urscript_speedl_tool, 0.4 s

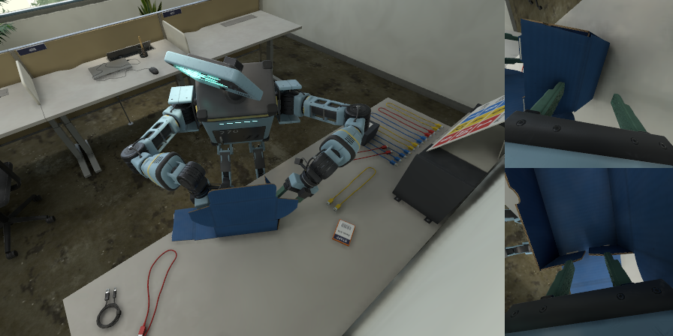R -183 822 528, 17 98 2, 14 -1 -99, 53. L 97 809 556, -57 81 -8, 81 58 11, 82. Base. Camera 912, -3 74 67, 100 4 0

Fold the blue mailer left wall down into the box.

speedl(in_tool([0.000, 0.000, 0.000, 0.00, 0.00, 0.00]), a=5) # right
rq_move(130) # right
speedl(in_tool([-0.005, -0.072, 0.101, -0.44, -0.13, 0.08]), a=5) # left
rq_move(109) # left
set_base([0.000, 0.000, 0.000])
